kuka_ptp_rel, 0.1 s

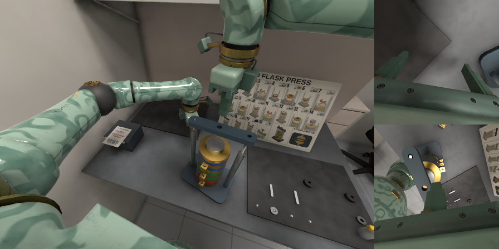R joints 121 2 -95 83 -99 109 -32, 418 51 311, -1 -1 -100, 97 -23 -1, 0. L joints 82 32 -88 80 109 -101 23, 542 193 63, 0 2 -100, -83 -55 -1, 110. Torso joints 360. Base. Camera 133 32 538, 64 27 -72, 39 -92 0

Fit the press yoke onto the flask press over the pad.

R: PTP_REL {A1 0.09, A2 -0.22, A3 -0.01, A4 -0.43, A5 0.17, A6 0.23, A7 -0.32}
R: GRIP(40.0)
L: PTP_REL {A1 -0.01, A2 0.05, A3 0.01, A4 0.04, A5 0.00, A6 0.01, A7 -0.01}
